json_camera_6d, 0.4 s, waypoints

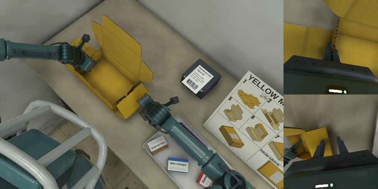R 16 42 1100, -20 -12 97, 61 77 22, 38. L -211 -141 1219, 32 4 95, 71 65 -27, 2. Base. Camera 1072, 3 -42 -91
{"right": {"position": [0.016, 0.042, 1.100], "rotation": [0.770, -0.633, 0.082, 0.606, 0.765, 0.218], "gripper": 0.038}, "left": {"position": [-0.211, -0.141, 1.219], "rotation": [0.627, -0.757, -0.184, 0.708, 0.652, -0.271], "gripper": 0.002}, "base": [0.000, 0.000, 0.000]}

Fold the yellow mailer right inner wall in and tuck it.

{"right": {"position": [-0.020, -0.001, 1.100], "rotation": [0.776, -0.626, 0.075, 0.600, 0.770, 0.218], "gripper": 0.052}, "left": {"position": [-0.212, -0.133, 1.235], "rotation": [0.636, -0.750, -0.179, 0.700, 0.659, -0.275], "gripper": 0.000}, "base": [0.000, 0.000, 0.000]}
